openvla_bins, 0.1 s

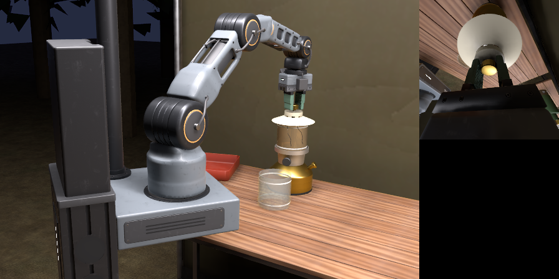R 274 -111 1584, -1 97 26, 91 -10 40, 28. Base. Camera 588, 1 -97 -26

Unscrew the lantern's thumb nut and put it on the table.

128 128 128 129 96 119 0 128 128 128
